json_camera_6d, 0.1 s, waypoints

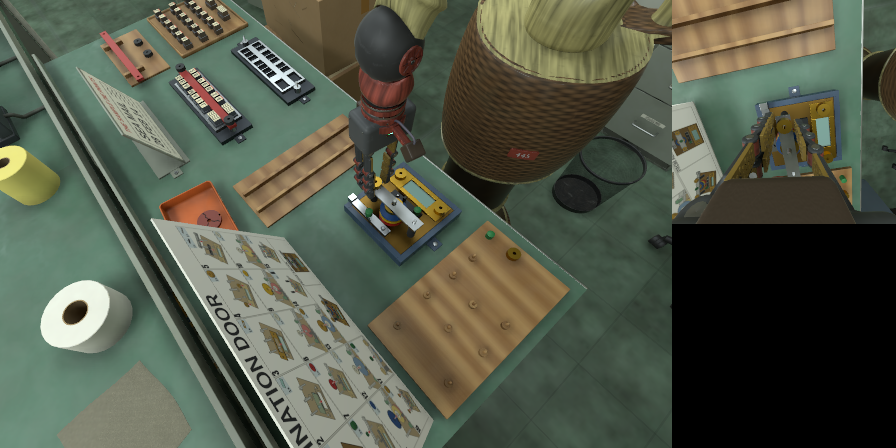R 76 -86 649, 5 46 89, 85 -48 21, 32. Base. Camera 635, -4 -47 -88
{"arm": {"position": [0.076, -0.086, 0.649], "rotation": [-0.522, -0.745, 0.415, 0.852, -0.482, 0.205], "gripper": 0.032}, "base": [0.000, 0.000, 0.000]}

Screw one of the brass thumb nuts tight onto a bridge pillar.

{"arm": {"position": [0.076, -0.086, 0.649], "rotation": [-0.838, -0.466, 0.285, 0.544, -0.756, 0.364], "gripper": 0.032}, "base": [0.000, 0.000, 0.000]}
